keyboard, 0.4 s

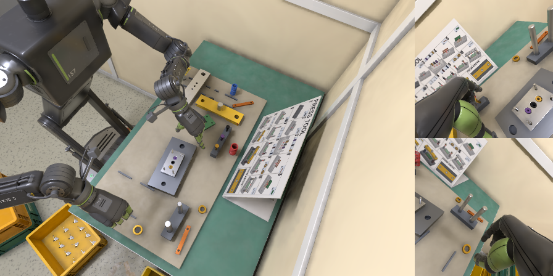R -207 795 164, 0 100 0, 93 0 -38, 14, tips 15 26 125, 15 67 125, 6 43 74, -10 41 66, -21 39 60. L -6 833 435, 0 100 0, -82 0 58, 71, tips 15 12 123, 15 -103 124, 6 -44 74, -10 -40 66, -21 -39 60. Base. Camera 972, 6 88 46, 100 -7 0

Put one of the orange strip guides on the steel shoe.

R> x1 L> d33 f2 w38 e5 x26 thumb 0 -20 -4 index 0 16 1
